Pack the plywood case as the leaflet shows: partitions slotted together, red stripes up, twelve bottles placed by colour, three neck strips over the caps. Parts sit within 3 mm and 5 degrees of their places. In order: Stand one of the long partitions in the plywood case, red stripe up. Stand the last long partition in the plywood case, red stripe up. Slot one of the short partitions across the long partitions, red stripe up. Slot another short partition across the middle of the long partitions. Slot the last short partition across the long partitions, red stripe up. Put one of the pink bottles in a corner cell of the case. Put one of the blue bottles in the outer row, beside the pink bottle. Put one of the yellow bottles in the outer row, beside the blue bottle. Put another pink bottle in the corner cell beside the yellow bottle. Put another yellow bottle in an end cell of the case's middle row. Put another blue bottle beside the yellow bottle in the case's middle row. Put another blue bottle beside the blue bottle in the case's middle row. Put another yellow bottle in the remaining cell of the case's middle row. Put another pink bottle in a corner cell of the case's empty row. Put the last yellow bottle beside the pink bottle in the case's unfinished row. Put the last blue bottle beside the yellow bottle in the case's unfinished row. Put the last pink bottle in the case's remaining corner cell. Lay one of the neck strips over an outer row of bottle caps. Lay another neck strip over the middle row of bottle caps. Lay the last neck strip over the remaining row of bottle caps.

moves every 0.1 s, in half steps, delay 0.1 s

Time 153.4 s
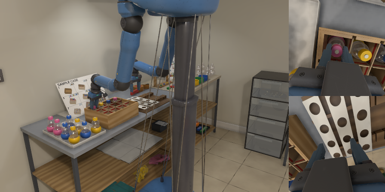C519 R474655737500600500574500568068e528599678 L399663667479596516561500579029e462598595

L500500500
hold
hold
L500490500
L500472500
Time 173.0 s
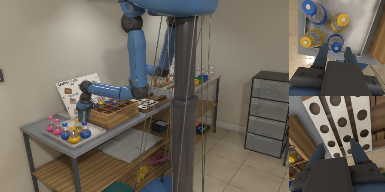C519 R474655737500600500574500568068e528599678 L398657598480597516561499579044e488603570

hold
L500512500
L500524500
L500526500499500498500
L501522502
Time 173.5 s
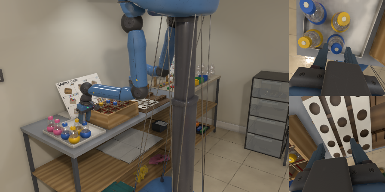C519 R474655737500600500574500568068e528599678 L398662598480597516561500579044e488603570

L501516502
L500510500
hold
hold
L500500500500500500483
hold
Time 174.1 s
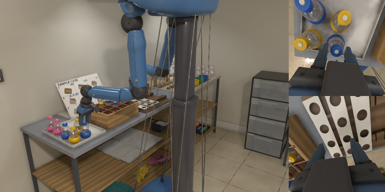C519 R474655737500600500574500568068e528599678 L398664598480597516561500579044e488603570

hold
hold
hold
hold
L500476500
L501448502
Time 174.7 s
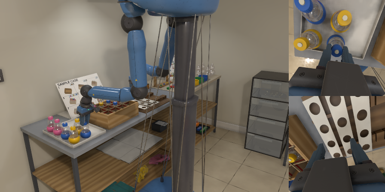C519 R474655737500600500574500568068e528599678 L398664598480597516561500579029e488603570

L503422508
L508408519
L515410542
L524422565500500500500
L530440583
